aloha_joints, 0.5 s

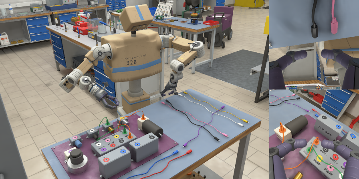R joints 14 55 13 116 -70 -4 149, 457 -328 205, 67 55 -50, 70 -69 17, 27, tips 0 -22 130, 0 21 131. L joints 92 17 -112 106 -70 25 -93, 219 158 45, -50 0 -86, -1 -100 0, 26, tips 0 21 130, 0 -21 131. Torso joints 494. Base. Camera 1604 -735 906, -82 37 -44, 43 90 -4
[1.604, 0.298, -1.952, 1.845, -1.230, 0.434, -1.624, 0.21, 0.000, 0.021, 0.130, 0.000, -0.021, 0.131, 0.244, 0.964, 0.230, 2.022, -1.224, -0.067, 2.594, 0.21, 0.000, -0.022, 0.130, 0.000, 0.021, 0.131, 0.494, 0.000, 0.000, 0.000]

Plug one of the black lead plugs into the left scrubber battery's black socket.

[1.555, 0.294, -1.967, 1.858, -1.205, 0.375, -1.604, 0.20, 0.000, 0.022, 0.130, 0.000, -0.021, 0.131, 0.243, 0.964, 0.231, 2.021, -1.223, -0.066, 2.593, 0.21, 0.000, -0.021, 0.131, 0.000, 0.021, 0.130, 0.494, 0.000, 0.000, 0.000]
